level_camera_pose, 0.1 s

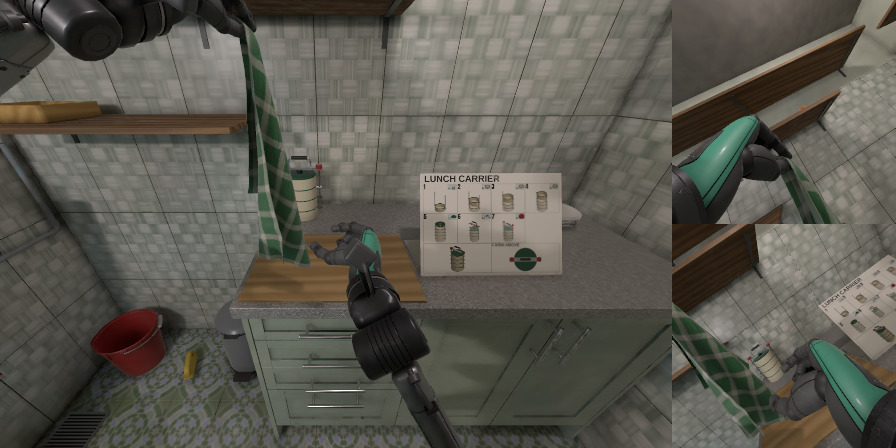R -16 242 371, -70 20 68, 65 -21 73, 24, tips 15 20 124, 15 74 125, 6 44 75, -10 40 66, -21 39 59. L -132 -74 463, 35 41 84, -15 91 -38, 0, tips 11 -40 125, 17 -50 125, 6 -45 63, -10 -43 56, -22 -42 51. Base. Head 0 27. Camera 1404, 0 50 87, 100 0 0
R496560343430520568565479573024t500500500i500500500m500500500r500500500l500500500 L467482366535541584485591462000t500500500i500500500m500500500r500500500l500500500 B500500500 E500500

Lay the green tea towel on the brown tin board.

R490565342430519569568487573024m500500499l501500500 L467481366t506479492i504520491l501501500 E500501
